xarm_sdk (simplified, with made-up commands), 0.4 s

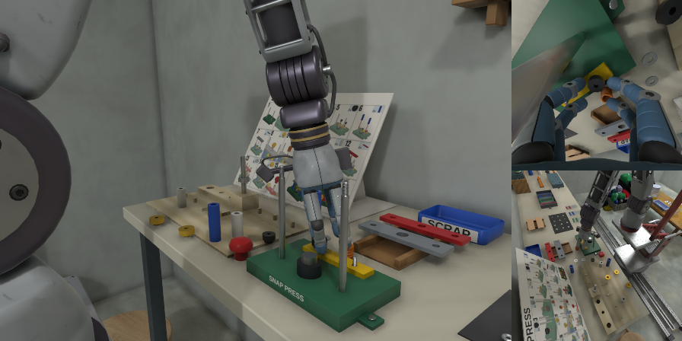R 734 51 871, 15 -14 -98, 62 79 -2, 31, tips 18 -23 147, 18 23 147, -18 23 147, -18 -23 147. Camera 325 -316 1104, 57 79 -22, 81 -59 -2
arm.set_servo_cartesian([734.0, 51.3, 871.1, -178.9, 11.6, 142.2])
arm.set_gripper_position(206)
arm.move_thumb(18.2, -23.4, 146.8)
arm.move_index(18.4, 23.2, 146.6)
arm.move_middle(-18.4, 23.0, 146.7)
arm.move_ring(-18.4, -23.1, 146.9)

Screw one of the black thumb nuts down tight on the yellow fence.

arm.set_servo_cartesian([734.5, 51.4, 871.4, -178.9, 11.7, 142.4])
arm.set_gripper_position(129)
arm.move_thumb(18.2, -17.9, 146.8)
arm.move_index(18.4, 17.8, 146.6)
arm.move_middle(-18.4, 18.5, 146.7)
arm.move_ring(-18.4, -17.1, 146.9)
